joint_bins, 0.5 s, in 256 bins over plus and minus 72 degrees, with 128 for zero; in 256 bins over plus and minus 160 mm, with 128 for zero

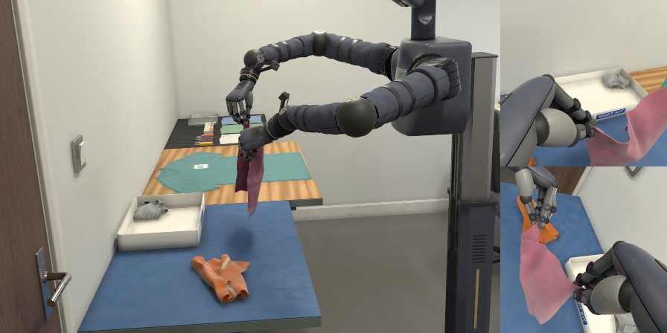R joints 107 44 -109 88 116 -48 -12, 596 -144 367, -8 7 -99, 64 77 0, 0, tips 15 44 124, 23 53 126, 4 46 125, -12 47 121, -28 49 109. L joints 79 43 -94 109 34 -37 105, 582 22 304, 10 -65 -75, -99 -1 -13, 0, tips 14 -39 126, 21 -49 125, 4 -47 125, -12 -47 121, -27 -49 109. Torso joints 822. Base. Camera 556 1844 748, 2 -97 -26, -100 0 -6

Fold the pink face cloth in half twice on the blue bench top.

142 125 106 138 99 144 188 0 128 128 128 128 128 128 128 128 128 128 128 128 128 128 128 143 123 121 122 151 118 112 0 128 128 128 128 128 128 128 128 128 128 128 128 128 128 128 128 128 128 128
